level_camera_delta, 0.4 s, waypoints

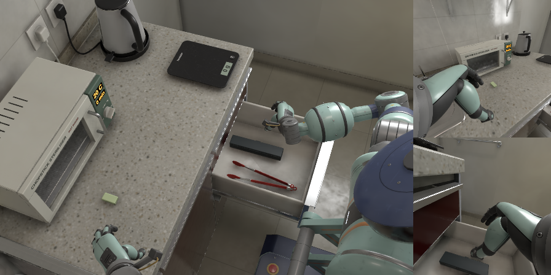R 163 1345 943, -36 88 31, 39 -16 91, 70, tips 15 4 124, 21 89 125, 4 89 125, -12 90 122. L -245 1013 366, 14 88 46, 82 16 -55, 70, tips 15 -4 124, 21 -89 125, 4 -90 126, -12 -90 122. Camera 1987, -5 84 54, 100 5 0

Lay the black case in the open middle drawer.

done
